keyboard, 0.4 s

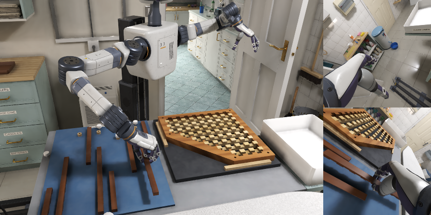R -53 638 775, 0 100 -1, 98 0 22, 13, tips 15 33 124, 23 60 125, 6 61 125, -9 40 60, -21 40 54. L 465 421 1464, 0 100 0, -95 0 31, 96, tips 15 12 123, 21 -106 124, 4 -106 125, -13 -107 122, -28 -104 102. Base. Camera 700, 0 48 88, 100 -1 0

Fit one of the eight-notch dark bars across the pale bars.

R> d67 r31 w36 l3 x13 ring -1 1 -1 little 0 0 -1
